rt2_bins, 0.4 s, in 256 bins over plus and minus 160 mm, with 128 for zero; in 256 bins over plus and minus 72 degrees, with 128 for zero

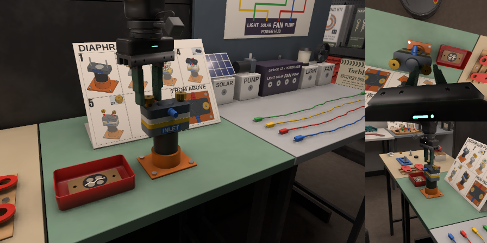R 251 555 179, 0 0 -100, -91 42 0, 36. Camera -204 329 340, 87 29 -40, 32 -95 1

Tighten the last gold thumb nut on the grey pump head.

0 128 128 128 128 128 128 255
